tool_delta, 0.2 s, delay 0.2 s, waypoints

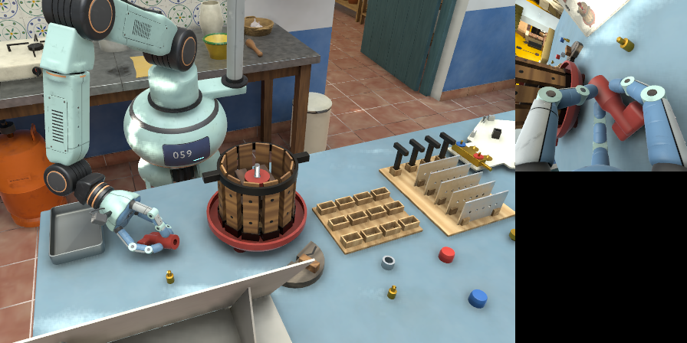R -200 645 636, 85 40 -35, -38 92 14, 22, tips 0 -14 142, 20 9 145, -20 9 145. Base. Camera 687, 0 59 81, 100 -1 0

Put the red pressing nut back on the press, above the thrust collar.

R500500500497500488485t500505497i475492487m524492487 B499500500
